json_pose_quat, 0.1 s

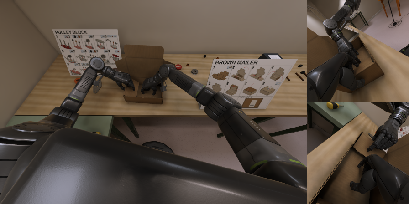R 445 144 17, 0 1 -100, -17 99 1, 33, tips 18 15 124, 15 84 125, 7 43 74, -10 40 66, -22 39 60. L 418 269 58, 3 -20 -98, -15 97 -20, 27, tips 15 -18 125, 15 -77 125, 6 -43 73, -10 -40 66, -21 -39 59. Base. Head 14 59. Camera 54 18 595, 49 12 -86, 24 -97 0
{"right": {"position": [0.445, 0.144, 0.017], "rotation": [0.002, -0.086, 0.996, 0.003], "gripper": 0.033, "thumb": [0.018, 0.015, 0.124], "index": [0.015, 0.084, 0.125], "middle": [0.007, 0.043, 0.074], "ring": [-0.010, 0.040, 0.066], "little": [-0.022, 0.039, 0.060]}, "left": {"position": [0.418, 0.269, 0.058], "rotation": [0.007, -0.078, 0.992, -0.103], "gripper": 0.027, "thumb": [0.015, -0.018, 0.125], "index": [0.015, -0.077, 0.125], "middle": [0.006, -0.043, 0.073], "ring": [-0.010, -0.040, 0.066], "little": [-0.021, -0.039, 0.059]}, "base": [0.000, 0.000, 0.000], "head": [0.238, 1.038]}

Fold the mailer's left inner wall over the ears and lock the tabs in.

{"right": {"position": [0.444, 0.138, -0.002], "rotation": [-0.001, -0.084, 0.996, -0.002], "gripper": 0.018, "thumb": [0.019, 0.018, 0.124], "index": [0.015, 0.078, 0.125], "little": [-0.021, 0.039, 0.059]}, "left": {"position": [0.418, 0.271, 0.053], "rotation": [-0.008, -0.078, 0.994, 0.076], "gripper": 0.017, "thumb": [0.015, -0.026, 0.123], "index": [0.016, -0.071, 0.124], "middle": [0.006, -0.043, 0.072], "ring": [-0.010, -0.040, 0.064], "little": [-0.021, -0.039, 0.057]}, "head": [0.238, 1.036]}
